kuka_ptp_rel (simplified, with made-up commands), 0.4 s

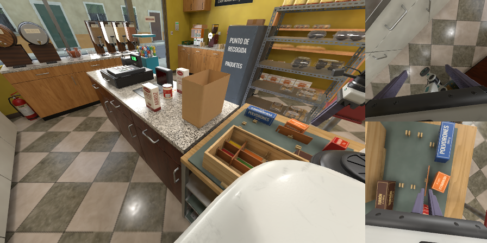R joints 78 121 -74 58 -79 94 -65, 80 -783 139, 17 2 -98, 8 -100 -1, 13. L joints 117 118 -100 132 -90 109 -104, 217 466 93, 0 0 -100, 87 -50 0, 128. Torso joints 372. Base. Head -40 38. Camera 136 -55 474, 60 -51 -62, -64 -77 0

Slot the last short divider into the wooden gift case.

R: PTP_REL {A1 4.23, A2 0.31, A3 -9.66, A4 1.59, A5 1.35, A6 -6.28, A7 -0.46}
